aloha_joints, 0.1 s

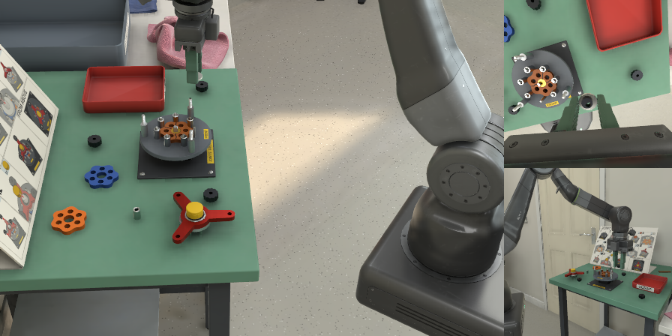R joints -3 38 76 1 66 -22, 598 -33 962, 0 1 -100, 42 -91 -1, 28. Torso joints 432. Base. Camera -81 912 1705, 38 -66 -64, -85 -52 3
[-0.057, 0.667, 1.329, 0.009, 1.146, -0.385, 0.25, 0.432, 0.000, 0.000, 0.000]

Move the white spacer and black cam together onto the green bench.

[-0.001, 0.721, 1.326, 0.000, 1.091, 0.043, 0.21, 0.432, 0.000, 0.000, 0.000]
